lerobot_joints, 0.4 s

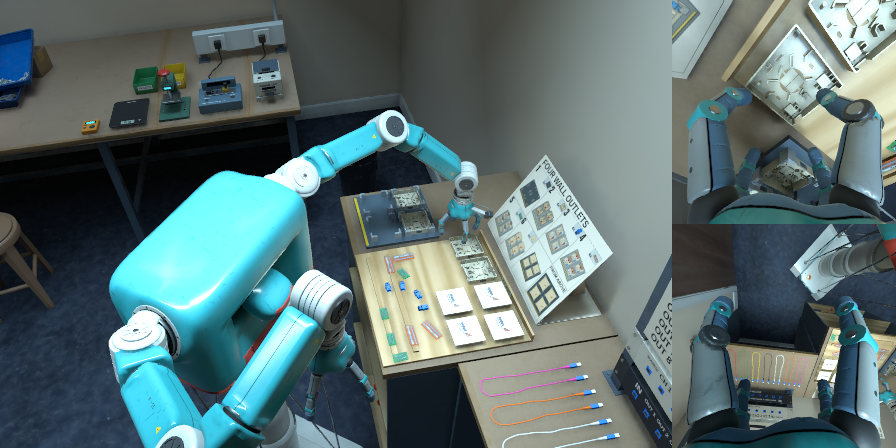R joints 96 53 -49 103 113 -115 -11, 382 -172 1314, 0 0 -100, 0 100 0, 126, tips 0 -73 123, 72 0 123, 0 72 123, -72 0 123. L joints 47 85 -92 63 -63 50 -75, 343 686 889, -1 0 -100, 60 -80 -1, 90, tips 0 52 123, 52 0 123, 0 -52 123, -52 0 123. Torso joints 568. Base. Camera 682 -598 2170, -38 62 -69, 88 47 -7
{"right_j1.pos": 95.9, "right_j2.pos": 52.8, "right_j3.pos": -49.1, "right_j4.pos": 103.0, "right_j5.pos": 112.9, "right_j6.pos": -114.5, "right_j7.pos": -11.4, "right_grip.pos": 100, "right_thumb_x.pos": 0.0, "right_thumb_y.pos": -72.6, "right_thumb_z.pos": 123.2, "right_index_x.pos": 72.4, "right_index_y.pos": 0.0, "right_index_z.pos": 123.3, "right_middle_x.pos": 0.0, "right_middle_y.pos": 72.4, "right_middle_z.pos": 123.3, "right_ring_x.pos": -72.4, "right_ring_y.pos": 0.0, "right_ring_z.pos": 123.3, "left_j1.pos": 47.2, "left_j2.pos": 84.8, "left_j3.pos": -91.8, "left_j4.pos": 62.9, "left_j5.pos": -62.7, "left_j6.pos": 50.5, "left_j7.pos": -74.7, "left_grip.pos": 72, "left_thumb_x.pos": 0.0, "left_thumb_y.pos": 52.3, "left_thumb_z.pos": 123.3, "left_index_x.pos": 52.0, "left_index_y.pos": 0.0, "left_index_z.pos": 123.0, "left_middle_x.pos": 0.0, "left_middle_y.pos": -51.6, "left_middle_z.pos": 123.1, "left_ring_x.pos": -51.9, "left_ring_y.pos": 0.0, "left_ring_z.pos": 123.3, "t1.pos": 567.7, "forward.pos": 0.0, "left.pos": 0.0, "turn_left.pos": 0.0}

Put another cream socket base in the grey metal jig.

{"right_j1.pos": 95.8, "right_j2.pos": 52.9, "right_j3.pos": -49.2, "right_j4.pos": 103.2, "right_j5.pos": 112.9, "right_j6.pos": -114.4, "right_j7.pos": -11.3, "right_grip.pos": 100, "right_thumb_x.pos": 0.0, "right_thumb_y.pos": -72.5, "right_thumb_z.pos": 123.2, "right_index_x.pos": 72.3, "right_index_y.pos": 0.0, "right_index_z.pos": 123.3, "right_middle_x.pos": 0.0, "right_middle_y.pos": 72.3, "right_middle_z.pos": 123.3, "right_ring_x.pos": -72.3, "right_ring_y.pos": 0.0, "right_ring_z.pos": 123.3, "left_j1.pos": 49.8, "left_j2.pos": 79.5, "left_j3.pos": -91.6, "left_j4.pos": 58.3, "left_j5.pos": -64.4, "left_j6.pos": 52.8, "left_j7.pos": -72.3, "left_grip.pos": 72, "left_thumb_x.pos": 0.0, "left_thumb_y.pos": 51.6, "left_thumb_z.pos": 123.2, "left_index_x.pos": 51.6, "left_index_y.pos": 0.0, "left_index_z.pos": 123.1, "left_middle_x.pos": 0.0, "left_middle_y.pos": -51.5, "left_middle_z.pos": 123.1, "left_ring_x.pos": -52.2, "left_ring_y.pos": 0.0, "left_ring_z.pos": 123.3, "t1.pos": 568.6, "forward.pos": 0.0, "left.pos": 0.0, "turn_left.pos": 0.0}
